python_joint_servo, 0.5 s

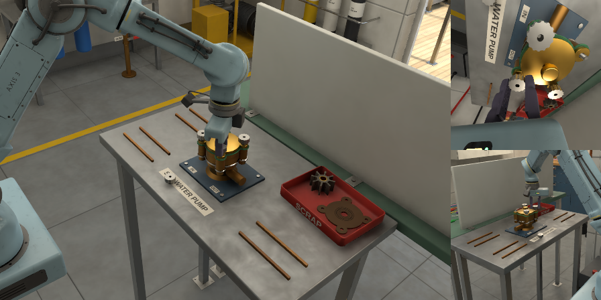R joints 1 32 -30 91 -2 72 0, 559 -187 119, 0 0 -100, 82 58 0, 25. Torso joints 478. Base. Camera 31 -811 717, 52 61 -60, 78 -63 4
arm.servo_j([0.015, 0.564, -0.516, 1.589, -0.043, 1.255, -0.004])
arm.gripper.move(0.025)
torso.move(0.478)
base.move(0.000, 0.000, 0.000)

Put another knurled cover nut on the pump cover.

arm.servo_j([-0.143, 0.662, -0.836, 1.572, 0.141, 1.351, 0.948])
arm.gripper.move(0.015)
